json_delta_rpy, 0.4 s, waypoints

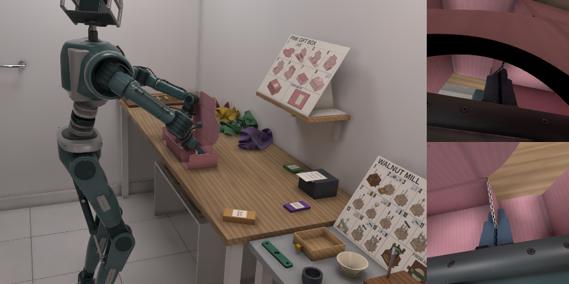R 492 -113 836, 70 1 -72, 0 -100 0, 2. L 446 113 839, -32 0 -95, -1 -100 0, 2. Base. Camera -277 -1862 1586, 40 85 -34, 91 -40 6

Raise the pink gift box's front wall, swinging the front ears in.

{"right": {"position": {"x": -1.7, "y": 1.7, "z": -4.7}, "rotation": {"roll": 0.2, "pitch": -1.1, "yaw": -0.1}, "grip": 0.00}, "left": {"position": {"x": -1.3, "y": 2.3, "z": 10.3}, "rotation": {"roll": 0.2, "pitch": 0.5, "yaw": 0.5}, "grip": 0.36}, "base": {"forward": -0.1, "left": -0.1, "turn_left": 0.0}}
